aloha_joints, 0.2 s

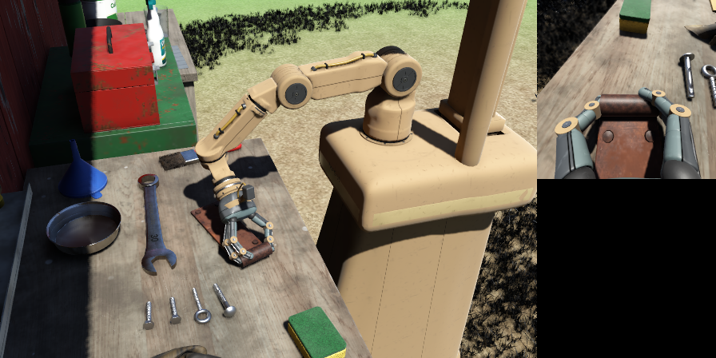R joints 0 84 51 -100 -88 154, 410 180 906, -22 77 -59, 93 34 9, 46, tips 0 -32 122, 10 21 122, -10 35 123. Torso joints 538. Camera 585 923 1612, -21 -79 -57, -97 26 0
[-0.008, 1.468, 0.897, -1.753, -1.543, 2.681, 0.43, 0.000, -0.032, 0.122, 0.010, 0.021, 0.122, -0.010, 0.035, 0.123, 0.538]

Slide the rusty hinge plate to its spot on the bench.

[0.060, 1.462, 0.908, -1.726, -1.463, 2.694, 0.29, 0.000, -0.011, 0.117, 0.010, 0.015, 0.121, -0.010, 0.012, 0.119, 0.538]
